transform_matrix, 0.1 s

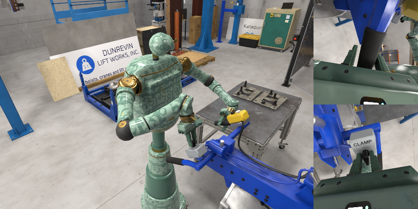R 452 -194 748, 30 -2 -95, -2 -100 1, 22. L 398 201 590, 15 -94 -30, -46 -34 82, 44. Base. Camera 875 -811 1418, -63 58 -52, 70 71 -4
right matrix: 0.954 -0.024 0.299 0.452 -0.019 -1.000 -0.018 -0.194 0.300 0.011 -0.954 0.748; gripper: 0.022
left matrix: 0.875 -0.459 0.154 0.398 -0.014 -0.341 -0.940 0.201 0.484 0.820 -0.305 0.590; gripper: 0.044
base: 0.000 0.000 0.000

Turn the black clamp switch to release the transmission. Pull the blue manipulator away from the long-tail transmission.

right matrix: 0.954 -0.022 0.299 0.452 -0.019 -1.000 -0.016 -0.194 0.300 0.009 -0.954 0.748; gripper: 0.000
left matrix: 0.875 -0.459 0.155 0.397 -0.013 -0.343 -0.939 0.201 0.484 0.820 -0.306 0.590; gripper: 0.017
